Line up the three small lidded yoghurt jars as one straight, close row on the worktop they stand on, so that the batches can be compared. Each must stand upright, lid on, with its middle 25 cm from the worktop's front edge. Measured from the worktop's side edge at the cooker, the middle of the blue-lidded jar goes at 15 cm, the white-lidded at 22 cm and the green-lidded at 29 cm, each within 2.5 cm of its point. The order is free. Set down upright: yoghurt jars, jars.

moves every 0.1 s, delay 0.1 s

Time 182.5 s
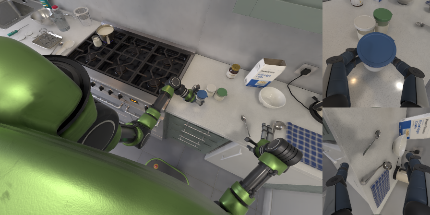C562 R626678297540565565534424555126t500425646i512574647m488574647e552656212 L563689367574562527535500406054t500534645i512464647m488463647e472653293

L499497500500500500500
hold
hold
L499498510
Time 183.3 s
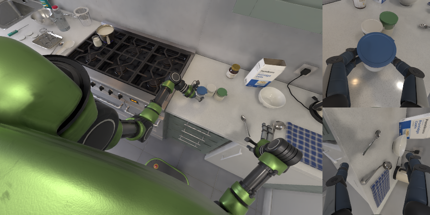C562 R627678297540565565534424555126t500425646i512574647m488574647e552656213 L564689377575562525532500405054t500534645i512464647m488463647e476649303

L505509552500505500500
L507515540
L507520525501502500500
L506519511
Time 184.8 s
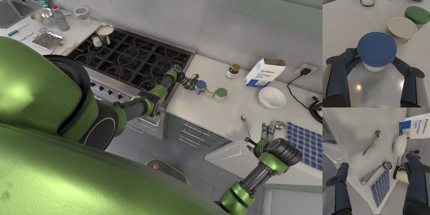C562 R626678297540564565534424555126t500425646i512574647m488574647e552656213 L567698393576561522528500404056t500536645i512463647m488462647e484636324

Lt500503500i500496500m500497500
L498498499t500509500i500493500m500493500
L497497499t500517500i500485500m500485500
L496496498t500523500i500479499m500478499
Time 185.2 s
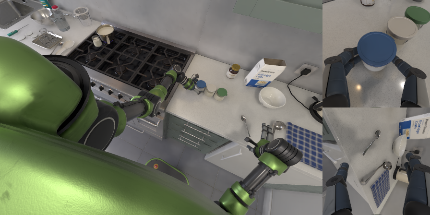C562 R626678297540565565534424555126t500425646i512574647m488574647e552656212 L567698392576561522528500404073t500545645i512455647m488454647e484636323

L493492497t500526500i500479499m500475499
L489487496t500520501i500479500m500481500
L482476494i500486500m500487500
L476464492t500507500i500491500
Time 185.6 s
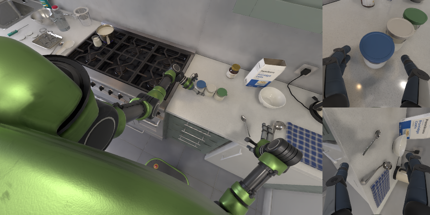C562 R626678297540565565534424555126t500425646i512574647m488574647e552656212 L564695392576562522528500404126t500572646i512429647m488428647e481639320

L471451491
L469444490t500502499
L472448491
L477458492
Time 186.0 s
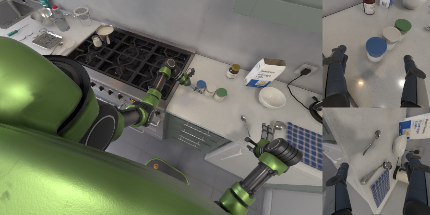C562 R626678297540564565534424555126t500425646i512574647m488574647e552656213 L555679389576561522528500404126t500575646i512426647m488425647e475645313

L486474495
hold
L498495499
L499498499
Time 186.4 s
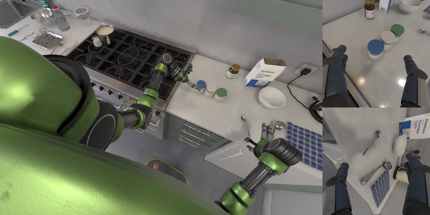C562 R627678297540565565534424555126t500425646i512574647m488574647e552656213 L551672388576561522528500404126t500575645i512426647m488425647e474645312

hold
hold
hold
hold
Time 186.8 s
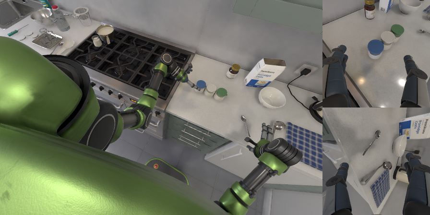C562 R627678297540564565534424555126t500425646i512574647m488574647e552656213 L551672388576561522528500404126t500575645i512426647m488425647e474645312

hold
hold
hold
hold
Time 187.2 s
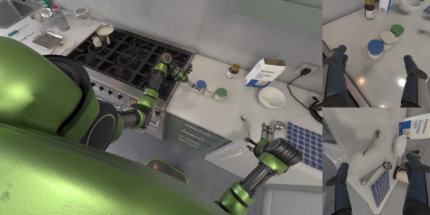C562 R626678297540565565534424555126t500425646i512574647m488574647e552656213 L551672388576561522528500404126t500575645i512426647m488425647e474645312

done
